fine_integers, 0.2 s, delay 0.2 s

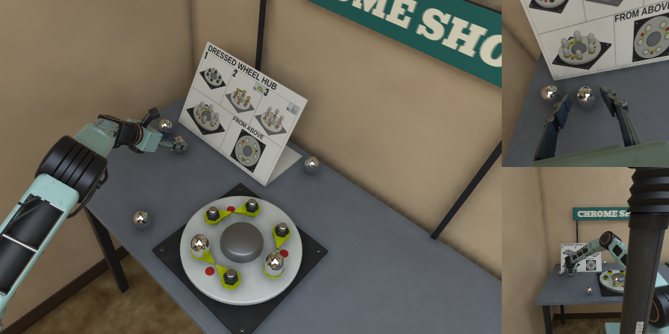R 729 388 63, 74 11 -67, 14 -99 0, 68. Base. Camera 236 -403 951, 50 45 -74, 71 -70 6
72939,38797,6310,-28115,-2050,-12509,6758,0,0,0

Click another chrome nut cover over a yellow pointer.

74241,39068,3307,-28111,-2095,-12652,6757,5,-2,0
